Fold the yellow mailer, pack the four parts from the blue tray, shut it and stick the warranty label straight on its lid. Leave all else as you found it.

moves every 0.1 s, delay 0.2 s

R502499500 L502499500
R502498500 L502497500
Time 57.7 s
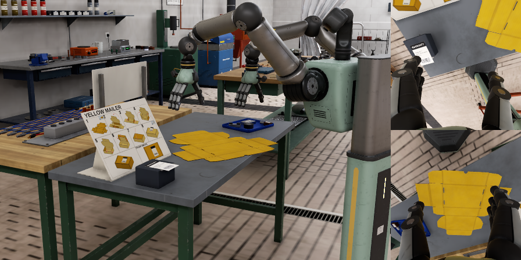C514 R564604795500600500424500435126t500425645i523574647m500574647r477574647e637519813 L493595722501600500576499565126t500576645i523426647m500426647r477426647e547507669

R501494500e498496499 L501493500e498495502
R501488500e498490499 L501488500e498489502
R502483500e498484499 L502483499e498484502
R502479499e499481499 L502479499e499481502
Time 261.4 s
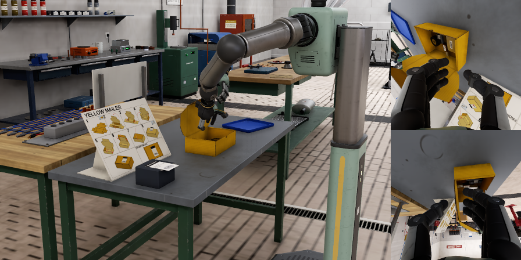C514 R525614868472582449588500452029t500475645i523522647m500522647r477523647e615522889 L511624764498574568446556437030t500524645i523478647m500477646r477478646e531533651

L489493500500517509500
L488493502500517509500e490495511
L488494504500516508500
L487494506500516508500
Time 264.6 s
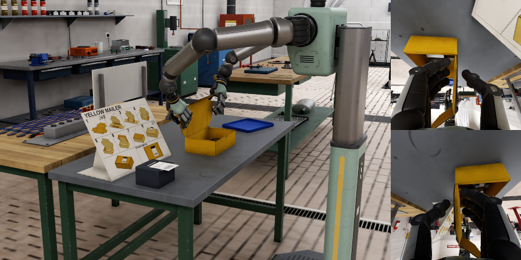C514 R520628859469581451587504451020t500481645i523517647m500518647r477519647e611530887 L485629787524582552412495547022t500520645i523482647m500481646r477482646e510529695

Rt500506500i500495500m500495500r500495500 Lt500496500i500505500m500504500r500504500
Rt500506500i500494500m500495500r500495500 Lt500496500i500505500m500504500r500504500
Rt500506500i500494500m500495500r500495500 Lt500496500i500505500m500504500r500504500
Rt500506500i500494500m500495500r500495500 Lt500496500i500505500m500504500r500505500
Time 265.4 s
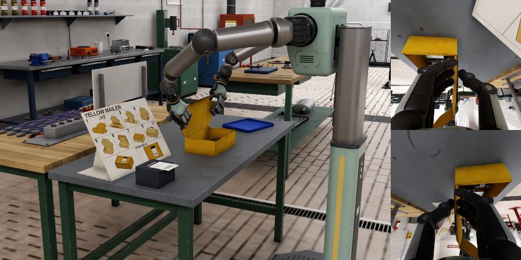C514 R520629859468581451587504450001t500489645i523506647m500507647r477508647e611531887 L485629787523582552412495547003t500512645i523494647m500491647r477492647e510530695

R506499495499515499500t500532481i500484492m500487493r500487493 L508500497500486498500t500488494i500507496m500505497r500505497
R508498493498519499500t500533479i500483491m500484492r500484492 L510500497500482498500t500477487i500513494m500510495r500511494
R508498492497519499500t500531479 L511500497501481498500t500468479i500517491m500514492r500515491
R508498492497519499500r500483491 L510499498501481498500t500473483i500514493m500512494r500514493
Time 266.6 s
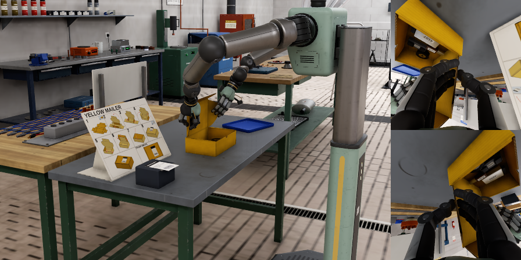C514 R526629851445579472530488405000t500493644i523505646m500507646r477508646e630539893 L494630786492579560403508477000t500509643i523497645m500494646r477494646e516536676

R501499489490516502500 L509501505506484493500
R501499488490516504500t500529481m500483491r500481491 L508501505506485494500
R502501487491516506500e508513498 L509501506507484494500t500473483m500515492r500517491
R502502487493515509500 L510502505509485496500
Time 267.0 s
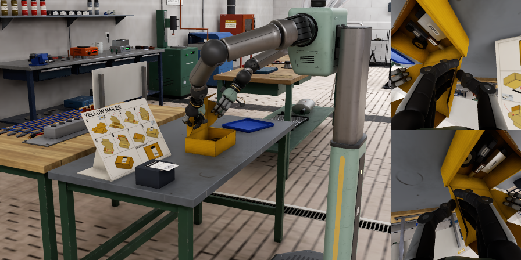C514 R526629847438575476509476403000t500493644i523505646m500507647r477509647e633543893 L497630788486577563412519457000t500508643i523497646m500494646r477494646e518539675

R503503487494514512500 L510503505510486499500
R505504488496512513500m500482490r500480489 L511504504511486501500
R506506489498509514500 L511505504512487503500
R508509491501504517500 L511506502512490505500t500475485i500515492m500517491
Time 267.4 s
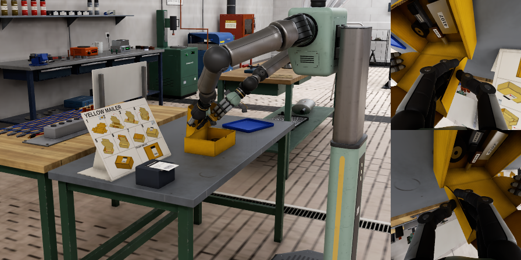C514 R526631843425564484491466406000t500494643i523505646m500508647r477509647e638550892 L501631790475569568424530442000t500508642i523497646m500493646r477494646e520544672

R510511493505499518500t500528483m500481490r500479488 L511507500512493507500
R510514494508497519500 L510509498512497511500
R510516495509497519500 L509510496511500515500
R510517496510497519500 L509511495510502517500e511526508
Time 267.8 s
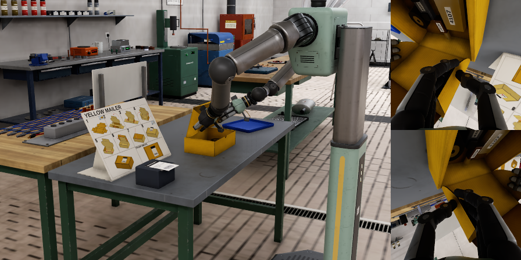C514 R529634840412546490494468406000t500494643i523506646m500508647r477510648e644560888 L505634791461554574430535437000t500507642i523498646m500493646r477494646e525554670

R509516496510497517500 L508512495509503517500
R506511497506498511500t500526484r500477488 L507512496508503517500
L506511496508502515500i500512493m500518490r500518490
L506507497505501510500
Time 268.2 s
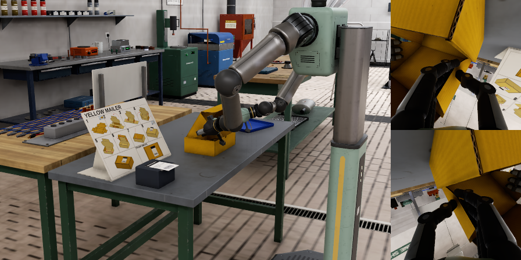C514 R532640839404525491504480402000t500494643i523505646m500508647r477510648e645571882 L508639789452533581421524444000t500507642i523499645m500493646r477494646e530565673

hold
R500498499
Rm500480489r500477487
R500498499500500501500
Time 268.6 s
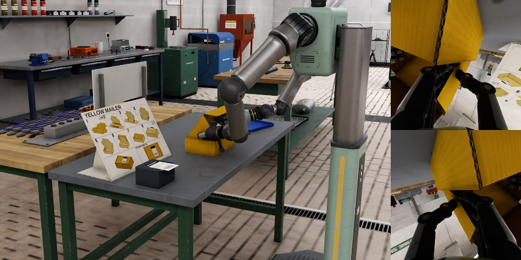C514 R533641839403523491504481402000t500494643i523505646m500508647r477510648e645573880 L509641788449522583418517445000t500507642i523499645m500493646r477494646e534573676

hold
Rt500514493i500491496m500489495r500488494 Lt500476486i500512494m500519489r500519489
Rt500499500i500499500m500499500r500500501
Ri500501500m500501500r500501500
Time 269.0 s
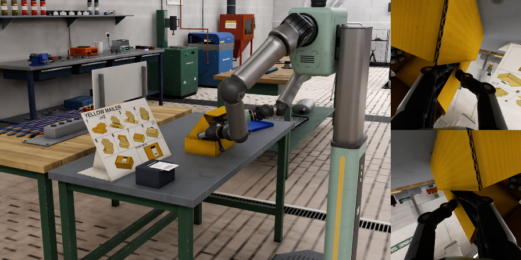C514 R533641839403523492504482402000t500494643i523506646m500508647r477510647e645574880 L509641788449523583418517445000t500507642i523499645m500493646r477494646e534573676

hold
Rt500500499i500501499m500501499r500500499
Ri500501499r500501499
Rt500495500i500505499m500505499r500504499
Rt500489501i500511500m500508500r500508499
Rt500484501i500513500m500510500r500509499
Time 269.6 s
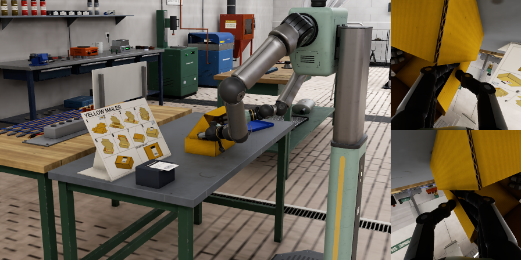C514 R533641839403523491504481402002t500491643i523508646m500511647r477513648e645574880 L509641788449523583418517445000t500507642i523498645m500493646r477494646e534573676

Rt500487501i500509501m500507500r500506500
Rt500494501r500502500
Rm500501500 Lt500477487i500511494m500520488
hold
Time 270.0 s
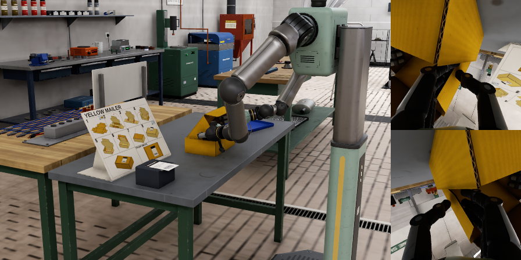C514 R532641838403522491505481402025t500477644i523520646m500520646r477521647e645574880 L509641788449523583418517445000t500507642i523498645m500493646r477494646e534573676

Rt500501500
R508499497500499500500
R521498492501499500500e508496504
R531497490501498499500
R534496491501498499500
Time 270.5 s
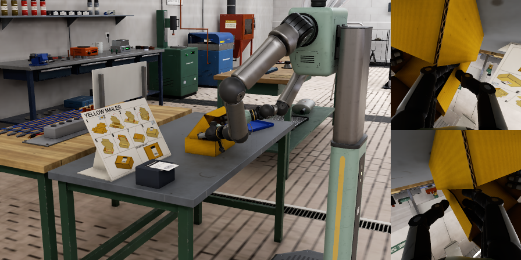C514 R535641838403523490505481402025t500477645i523520647m500521646r477521647e646573880 L509641788449523583418517445000t500507642i523498645m500493646r477494646e534573676

R535494498501499500500t500497500i500504500m500504500r500504500
R535491510t500493500i500508500m500507500r500507500 Li500511495m500521488r500520489
R526488517497502499500t500490500i500510500m500510500r500510500
R514488516491506495500t500488500i500511500m500511500r500511500
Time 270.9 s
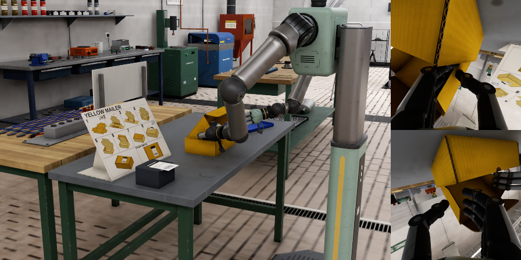C514 R549639836404524489507483402028t500476645i523522647m500522647r477522647e654570883 L509641788449523583418517445000t500507642i523498645m500493646r477494646e534573676

R503488513488509492500t500488500i500511500m500511500r500511500
R497487512487511491500
R495487511486511491500e500485508
R494487511486511492500 Lt500478488r500520488
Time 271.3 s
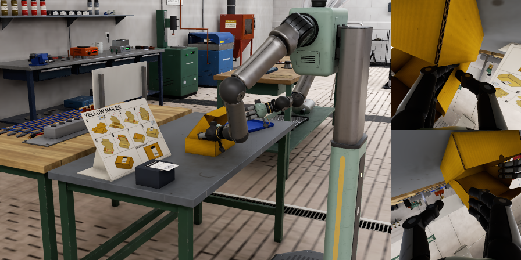C514 R554634843405531495495470405052t500464645i523535647m500535647r477534647e661563887 L509641788449523583418517445000t500507642i523498645m500493646r477494646e534573676

R493488512487510492500
R493488511487510491500
R493487511486510491500
R492486510486510491500
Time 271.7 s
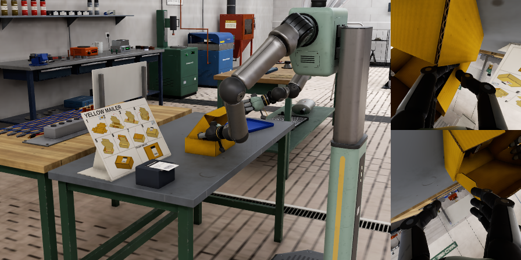C514 R551629848410543502476453415058t500461645i523537647m500537647r477537647e662557890 L509641788449523583418517445000t500507642i523498645m500493646r477494646e534573676

R492486508487510491500
R492486506487511491500
R491486505486510491500
R490484504486510491500
